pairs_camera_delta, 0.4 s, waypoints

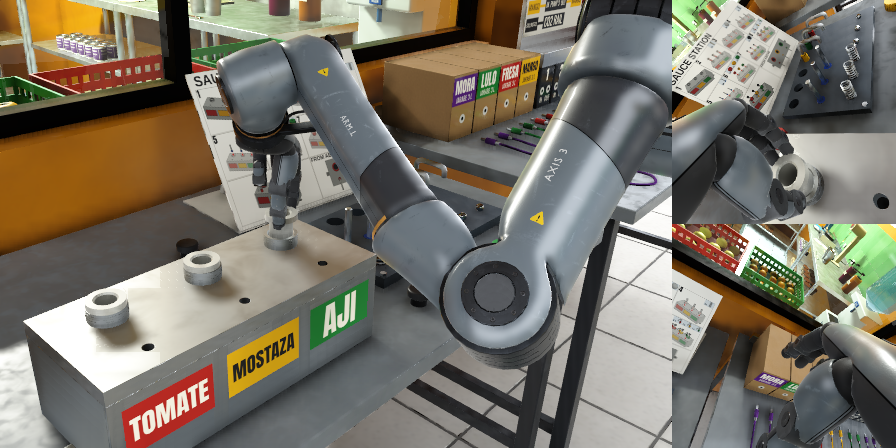R 346 -503 1258, -2 91 42, -49 -38 79, 96, tips 17 -13 122, 29 106 123, 6 107 125, -18 107 121. L -72 -21 902, -3 90 43, -6 43 -90, 37, tips 16 -19 123, 26 -72 124, 6 -72 124, -14 -43 57. Base. Camera 543, 3 -90 -43

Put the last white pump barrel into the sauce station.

R: position x=+0 y=+0 z=+0 ring ring_x=+0 ring_y=+0 ring_z=+0 | L: position x=-1 y=+19 z=+9 rotation rx=+0.0 ry=-0.1 rz=+0.0 grip=-15 thumb thumb_x=+1 thumb_y=-16 thumb_z=-3 index index_x=-1 index_y=+8 index_z=-2 middle middle_x=+0 middle_y=+8 middle_z=-2 ring ring_x=+0 ring_y=+0 ring_z=+0 | base forward=+0 left=+0 turn_left=+0.0
